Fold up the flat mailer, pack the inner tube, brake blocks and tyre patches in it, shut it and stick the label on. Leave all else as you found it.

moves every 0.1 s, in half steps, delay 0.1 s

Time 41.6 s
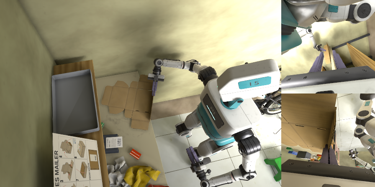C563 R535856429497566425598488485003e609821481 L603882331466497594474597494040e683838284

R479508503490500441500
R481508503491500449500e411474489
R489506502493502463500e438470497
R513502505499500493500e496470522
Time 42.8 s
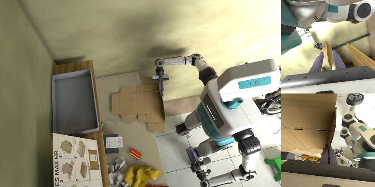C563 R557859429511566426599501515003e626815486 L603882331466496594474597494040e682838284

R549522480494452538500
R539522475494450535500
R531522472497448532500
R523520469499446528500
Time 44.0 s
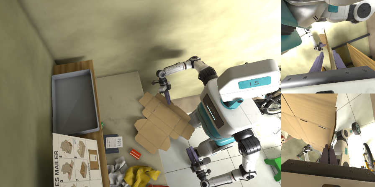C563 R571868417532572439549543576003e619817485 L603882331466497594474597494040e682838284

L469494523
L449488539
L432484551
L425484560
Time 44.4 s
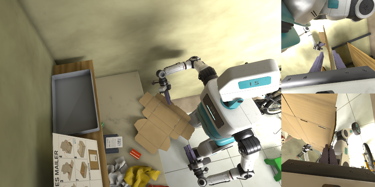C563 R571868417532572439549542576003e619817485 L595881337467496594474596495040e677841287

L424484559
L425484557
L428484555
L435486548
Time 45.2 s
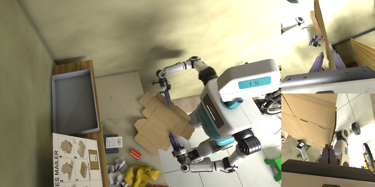C563 R571868417532572439549542576003e619817485 L566874359467496594474597495040e657846297

L479494516
L490498507
hold
hold
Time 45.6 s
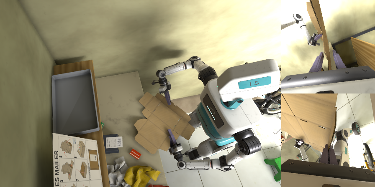C563 R571868417532572439549542576003e619817485 L563874362467497594474597494040e654846298

hold
L499500501500500500460
hold
L499498501
hold
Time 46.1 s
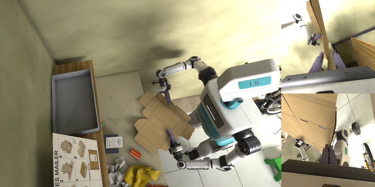C563 R571868417532572439549542576003e619817485 L562873362466497594474597494029e654846298

hold
hold
hold
R501496499499500499500 L497494500493498507500
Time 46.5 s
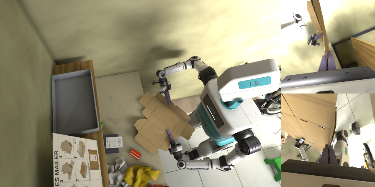C563 R571868417532572439549542576003e619817485 L562873362466497594475597494002e654846298

R499490499 L494484500481498515500
R496480496497504497500 L487468501466498525500
R495476491497508497500 L482460501456500535500
R491474487496512496500 L469458499453506537500
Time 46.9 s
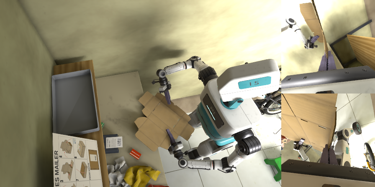C563 R570865416530572437553543573003e620817485 L560867362465513593459587473002e657845293

R484472482495518491500 L456460499451512539500
R478472476495524488500 L441464500454518539500
R475472469495530488500 L429466499457524539500
R469474463494534487500 L419470500461530538500
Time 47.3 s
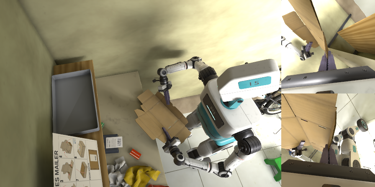C563 R565859411521569431568540561003e622818484 L548859362471535589434559454002e640842285

R464476457492538485500 L409476501463536536500
R458476454491542484500 L402482502469540537500
R453478451492542483500 L402488502473540536500
R436486450494534487500 L402494497477532543500
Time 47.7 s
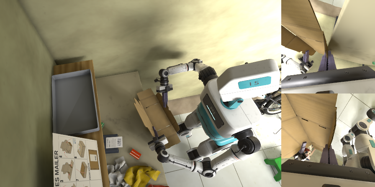C563 R558855403506565425586535538003e623821481 L530855362484550585412532464002e617832286

R423496454493522493500 L406502488481522547500
R437508466494510497500 L431514487488510538500
R458516481497502500500 L458520490496502522500
R481512491 L480514496499500511500
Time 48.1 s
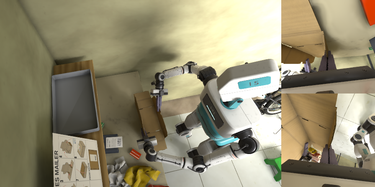C563 R544855394498564423592531524003e613825478 L513856359481556581403503476002e600819291

hold
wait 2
R501498499497498500510
hold
hold
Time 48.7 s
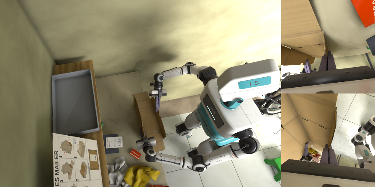C563 R542856394498564423592532524003e611826477 L511857358480556581403500475002e599819292

hold
hold
hold
R500502500
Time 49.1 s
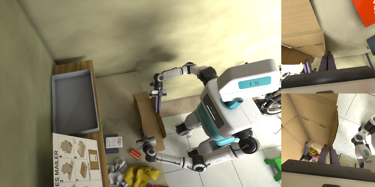C563 R542856394498563423592532524013e611826476 L511857358480556581403500475002e599819292

hold
R500500503 L500502500
R497500511500504500500
R495502524500508500500
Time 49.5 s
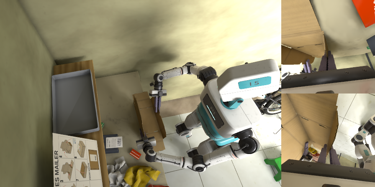C563 R542856395498563422592532523013e612826477 L511857358480556581403500475002e599819292

R491502541500512500500
R487502555501514501500
R487504560501516501500
R489504562500516503500
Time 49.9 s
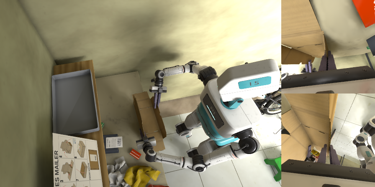C563 R540857405489563423594532513013e618824479 L511857358480556581403500475002e599819293

R487504563499516501500
R486504562500516500500
R486504562501516501500
R486504562501516501500
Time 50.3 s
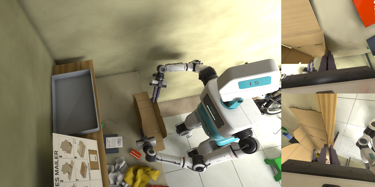C563 R537858419479563425594534502013e625823479 L511857358480556581403500475002e599819292

R487502563501518501500
R487502560500516503500
R491504546500512503500
R494502529500508500500
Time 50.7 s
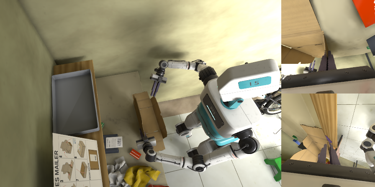C563 R534858431470562428593535491013e630822479 L511857358480556581403500475002e599819292

R497500514
R498500504
hold
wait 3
R499500499
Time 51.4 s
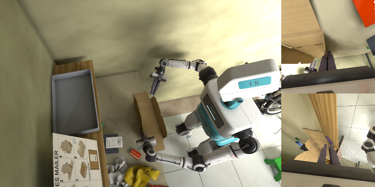C563 R534858433469562428593535490013e630822479 L511857358480556581403500475002e599819293

hold
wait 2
R517514501509492492500
R534524496518484484500
R533516468515484487500
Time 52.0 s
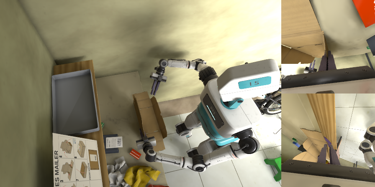C563 R537861433477569431595530497013e628820482 L511857358480556581403500475002e599819293

R515502443507492493500
R487482447503498497500
R461468463
R454464464503498500500
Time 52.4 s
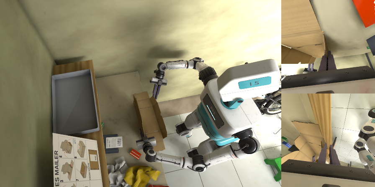C563 R535858423482572433596527502012e621819483 L511857358479555581403500475002e599819292

R460468456504500502500
R474474445506500503500
R492482437506500503500e466504493
R511496438506500503500
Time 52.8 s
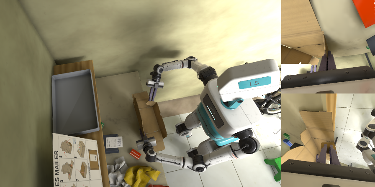C563 R530853411481575437596527504013e610818484 L511857358480555581403500476002e599819292

R525508445506500503500
R530512459
R523510471
R495496491500500500500
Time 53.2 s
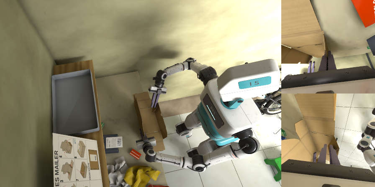C563 R535854402480577439596529504013e611820482 L511857358480556581403500476002e599819293

R461480511
R435484535500498497500
R421498550499496493500
R418510558499494490500
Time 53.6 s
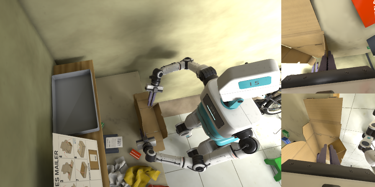C563 R523852408483577438596526506013e600817482 L511857358480556581403500476002e599819292

R421516561499494490500
R422518563498494491500
R419518560498494491500
R410516538498496491500
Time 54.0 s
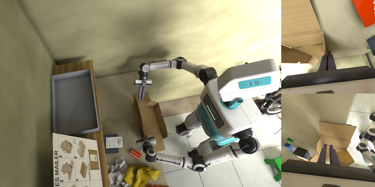C563 R506855421492576436598519511013e584813478 L511857358480556581403500476002e599819292

R406510510497498494500
R419504479499500499500
R441502459499500501500
R483504451500502500500
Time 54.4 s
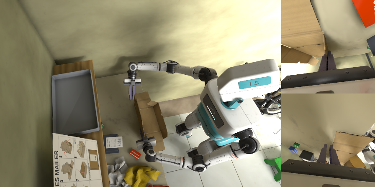C563 R489856418496575434598516513013e567811465 L511857358480555581403500476002e599819293

R525502456
R554502476
R563500494500504500500
R564502493500508497500
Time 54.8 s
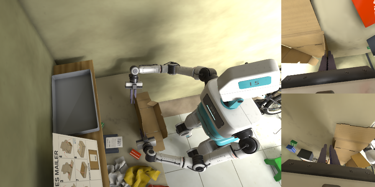C563 R498856413495575434598516510012e575815469 L511857358480556581403500476002e599819293

R560502480502514496500
R551502464500522497500
R541502452500528500500
R522500444498528504500
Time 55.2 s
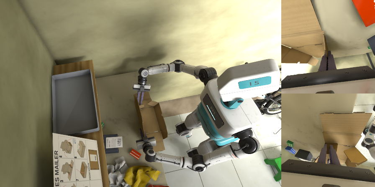C563 R509857406485576437599515494012e588818476 L511857359481556581403500477002e599818293

R504498439495526507500
R493498447494518508500
R493500463495510507500
R511500501503496506500
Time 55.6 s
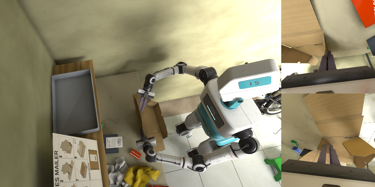C563 R509857395471573438596520480013e592823473 L511857358480556581403501475002e599819292

R532500538510482505500
R530494575514474506500
R518488594512474508500
R507488591510478508500
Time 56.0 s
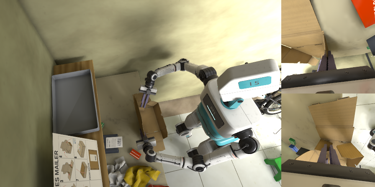C563 R514855409477577440596526497013e597816482 L511857358480555581403500476002e599819292

R502490571508484506500
R500494538506492503500
R498498513
hold
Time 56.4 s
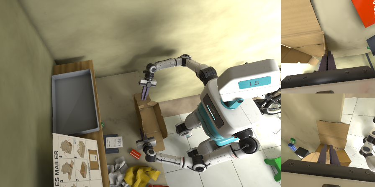C563 R515854419479578442596529505013e598812485 L511857358480556581403500476002e599819292

hold
R518504505500500500540
R539506510497500500540
R566510516494500500540
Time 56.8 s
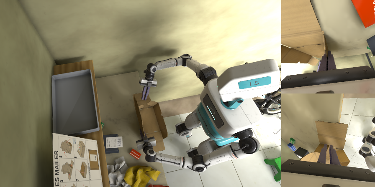C563 R519854420479578441595529505013e602812486 L511857358480556581403500476002e599819292

R587512521494500500540
R598514524494502500540
R598516524493502498540
R588528523493500498527
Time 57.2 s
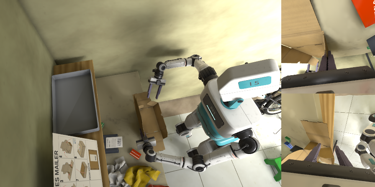C563 R539857425478575438595530502085e626815486 L511857358480556581403500476002e599819293

R574542519494500500500
R545546511
R514542503
R500526500
